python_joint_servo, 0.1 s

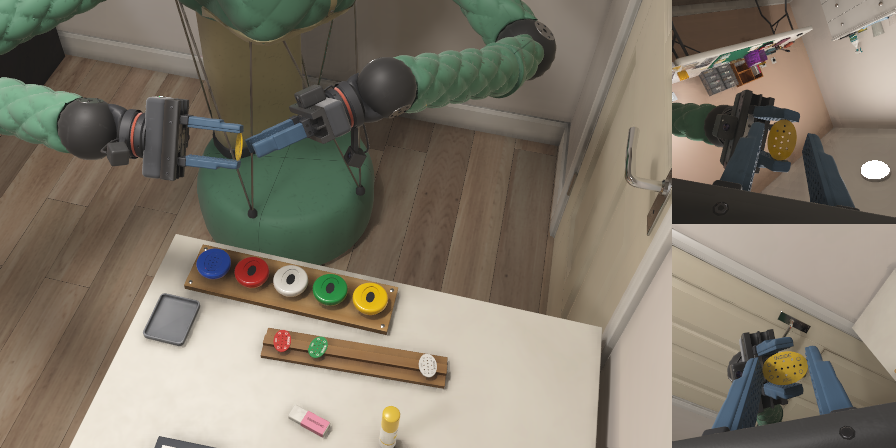R joints -33 79 45 120 147 -25 -7, 667 -479 321, 71 70 1, 46 -45 -77, 39. L joints 72 0 -62 90 99 -36 -62, 680 -444 313, -13 -99 -11, 80 -17 58, 36. Torso joints 511. Camera 1370 -812 1101, -51 37 -78, 58 81 1
right.servo_j([-0.574, 1.387, 0.779, 2.103, 2.573, -0.431, -0.120])
right.gripper.move(0.039)
left.servo_j([1.262, -0.001, -1.086, 1.564, 1.731, -0.630, -1.080])
left.gripper.move(0.036)
torso.move(0.511)

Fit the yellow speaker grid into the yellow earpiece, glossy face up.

right.servo_j([-0.539, 1.378, 0.747, 2.108, 2.592, -0.415, -0.126])
right.gripper.move(0.035)
left.servo_j([1.263, 0.000, -1.091, 1.571, 1.716, -0.609, -1.050])
